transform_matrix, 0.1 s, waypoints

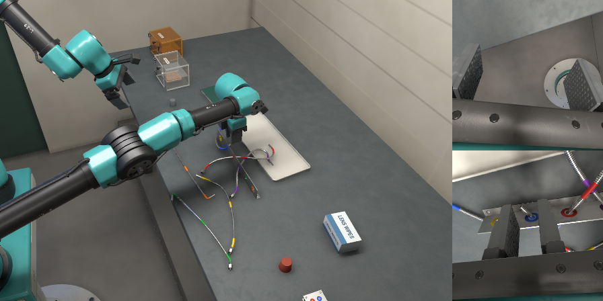R 812 69 62, 9 1 -100, 10 -100 0, 24. L 499 217 194, 48 0 -88, -36 -91 -20, 94. Camera 429 -876 953, 26 68 -69, 95 -32 4
right matrix: 0.991 0.097 0.088 0.812 0.096 -0.995 0.010 0.069 0.089 -0.002 -0.996 0.062; gripper: 0.024
left matrix: 0.800 -0.363 0.478 0.499 -0.413 -0.911 0.000 0.217 0.435 -0.197 -0.878 0.194; gripper: 0.094

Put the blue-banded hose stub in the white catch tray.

right matrix: 0.991 0.096 0.088 0.812 0.096 -0.995 0.010 0.070 0.089 -0.002 -0.996 0.063; gripper: 0.034
